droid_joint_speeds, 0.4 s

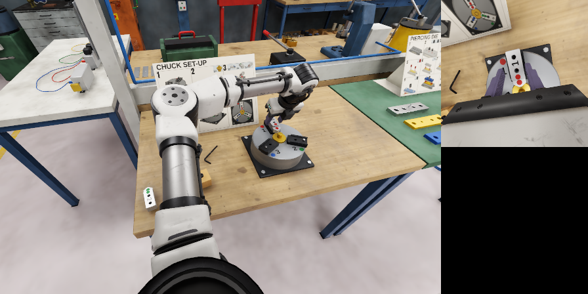R joints -4 102 94 86 -80 -84 -84, 767 -358 119, 38 1 -93, 1 -100 -1, 44. Torso joints 635. Base. Head -14 46. Camera 248 -20 577, 67 -17 -72, -24 -97 0

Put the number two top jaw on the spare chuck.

[-0.69, 0.04, -0.23, 0.72, -0.15, 0.08, -0.11, 0.57, -0.002, 0.000, 0.000, 0.000, 0.00, 0.00]
